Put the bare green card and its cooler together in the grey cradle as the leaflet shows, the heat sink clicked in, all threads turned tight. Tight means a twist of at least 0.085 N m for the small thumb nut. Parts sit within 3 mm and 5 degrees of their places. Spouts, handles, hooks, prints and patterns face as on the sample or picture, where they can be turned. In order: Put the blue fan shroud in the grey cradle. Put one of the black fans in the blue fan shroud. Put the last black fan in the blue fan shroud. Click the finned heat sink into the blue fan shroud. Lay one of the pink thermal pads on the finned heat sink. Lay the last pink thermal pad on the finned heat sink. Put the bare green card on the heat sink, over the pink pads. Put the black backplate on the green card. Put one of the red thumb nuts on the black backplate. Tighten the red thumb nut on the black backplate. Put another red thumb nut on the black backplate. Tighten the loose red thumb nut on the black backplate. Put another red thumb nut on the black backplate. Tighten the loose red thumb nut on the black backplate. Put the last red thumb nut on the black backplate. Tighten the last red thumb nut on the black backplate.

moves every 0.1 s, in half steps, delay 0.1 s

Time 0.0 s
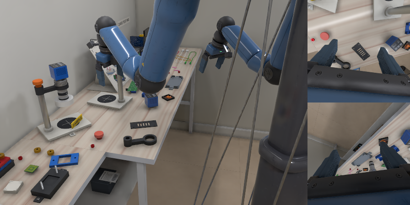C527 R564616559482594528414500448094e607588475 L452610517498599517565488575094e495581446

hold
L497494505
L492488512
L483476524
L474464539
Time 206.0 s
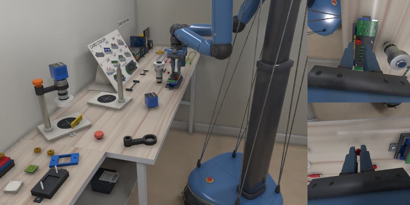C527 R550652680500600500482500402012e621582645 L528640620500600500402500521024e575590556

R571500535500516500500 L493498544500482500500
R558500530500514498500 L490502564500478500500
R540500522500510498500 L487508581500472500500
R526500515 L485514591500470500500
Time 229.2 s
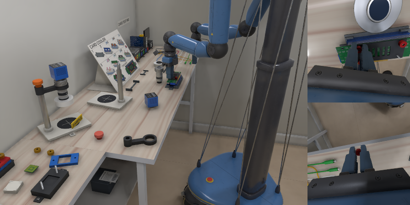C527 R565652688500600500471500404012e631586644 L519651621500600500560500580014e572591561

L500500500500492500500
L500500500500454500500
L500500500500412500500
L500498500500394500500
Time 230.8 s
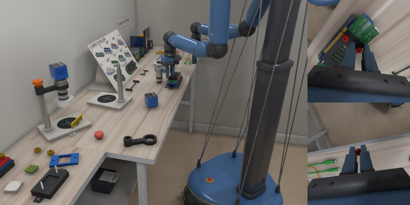C527 R565652688500600500471500404012e631586644 L519651622500600500414500449019e572591561

L500498500500392500500
L500500500500392500500
L500500500500392500500
L500500500500390500500
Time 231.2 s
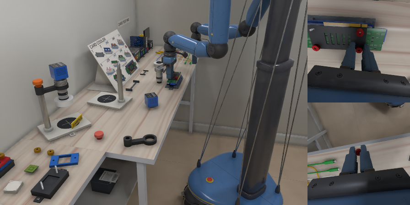C527 R565652688500600500471500404012e631586644 L519651622500600500480500402019e572591561

L500500500500390500500
L502500500500392500500
L502498500500392500500
L500498500500392500500
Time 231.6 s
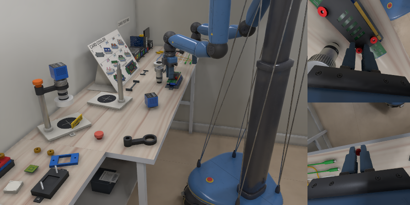C527 R565652688500600500471500404012e631586644 L520651622500600500559500420019e572591561

L500500500500392500500
L500500498500390500500
L500500500500390500500
L500498500500392500500
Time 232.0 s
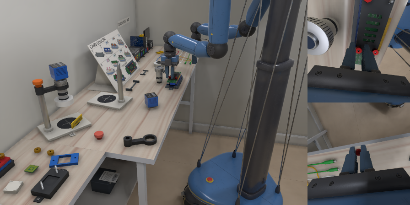C527 R565652688500600500471500404012e631586644 L519651621500600500600500491019e572591561

L500498500500400500500
L500500500500438500500
L500500500500478500500
hold
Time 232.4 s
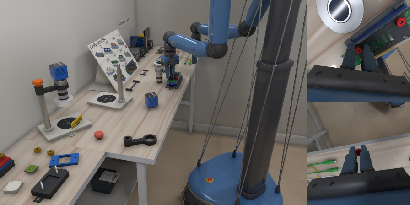C527 R565652688500600500471500404012e631586644 L519651622500600500588500548019e571591561

L500500500500500500481
hold
hold
hold
hold
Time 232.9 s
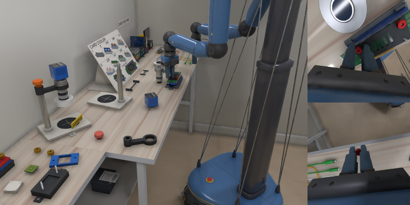C527 R565652688500600500471500404012e631586644 L519651622500600500588500548013e571591561

hold
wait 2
L502498500500546500500
L502500500500594500500
L500500500500608500500
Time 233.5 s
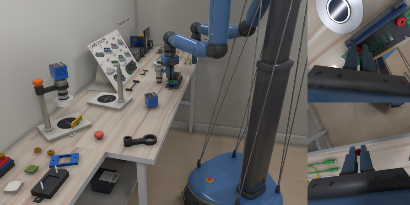C527 R565652688500600500471500404012e631586644 L519651622500600500597500525013e571591561

L500500500500608500500
L500500500500608500500
L500500500500608500500
L500500500502610500500
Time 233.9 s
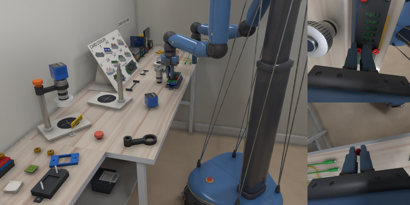C527 R565652688500600500471500404012e631586644 L519651622500600500584500445013e571591561

L500500500500610500500
L500500500500608500500
L500500500500608500500
L500500500500608500500
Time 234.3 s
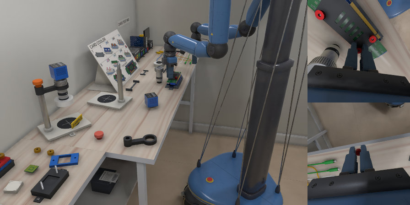C527 R565652688500600500471500404012e631586644 L520651621500600500505500400013e572591561

L500500500500608500500
L500500500500610500500
L500500500500610500500
L500500500500608500500
